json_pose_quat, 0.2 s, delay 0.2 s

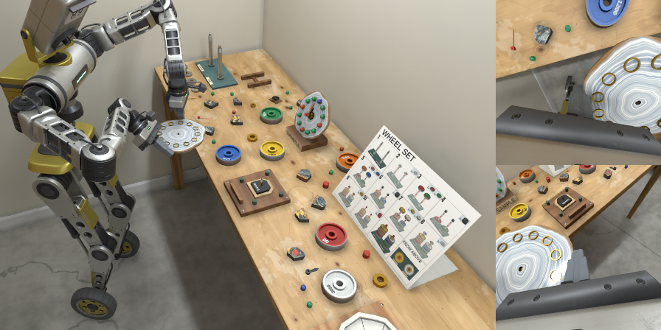R 411 -103 159, 71 -8 -70, -7 -100 5, 0. L 405 100 154, -1 5 -100, 2 -100 -5, 0. Base. Camera 776 -1168 1088, -7 74 -66, 99 11 2
{"right": {"position": [0.411, -0.103, 0.159], "rotation": [0.036, 0.921, -0.023, 0.388], "gripper": 0.000}, "left": {"position": [0.405, 0.100, 0.154], "rotation": [0.027, -1.000, -0.008, 0.003], "gripper": 0.000}, "base": [0.000, 0.000, 0.000]}

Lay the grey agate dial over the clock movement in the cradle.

{"right": {"position": [0.408, -0.086, 0.162], "rotation": [0.003, 0.921, -0.002, 0.390], "gripper": 0.001}, "left": {"position": [0.406, 0.083, 0.158], "rotation": [0.002, -1.000, 0.003, -0.003]}, "base": [0.009, 0.000, 0.000]}
